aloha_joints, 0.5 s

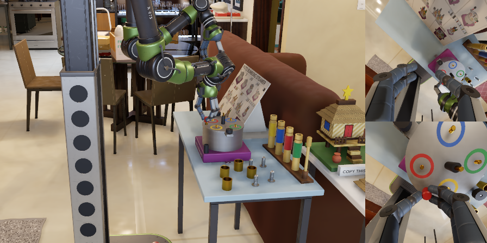R joints -38 7 81 37 -97 83, 365 75 922, 0 -6 -100, 74 -67 4, 9, tips 0 -15 145, 12 12 146, -12 11 146. L joints 21 -7 131 37 -103 128, 410 279 1121, 0 0 -100, 69 -72 0, 36, tips 0 27 145, 12 -26 147, -12 -26 147. Torso joints 821. Base. Camera 103 -1559 1501, 9 94 -34, 100 -9 1
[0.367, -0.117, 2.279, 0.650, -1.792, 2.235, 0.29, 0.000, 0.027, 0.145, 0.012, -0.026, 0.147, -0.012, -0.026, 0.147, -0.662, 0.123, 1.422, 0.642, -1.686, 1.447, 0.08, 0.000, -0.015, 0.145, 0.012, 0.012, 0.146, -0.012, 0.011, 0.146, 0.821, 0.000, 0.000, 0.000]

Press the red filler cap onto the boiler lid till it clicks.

[0.367, -0.117, 2.279, 0.650, -1.792, 2.235, 0.29, 0.000, 0.027, 0.145, 0.012, -0.026, 0.146, -0.012, -0.027, 0.146, -0.662, 0.127, 1.386, 0.639, -1.663, 1.428, 0.00, 0.000, -0.004, 0.141, 0.012, 0.004, 0.143, -0.012, -0.001, 0.141, 0.821, 0.000, 0.000, 0.000]
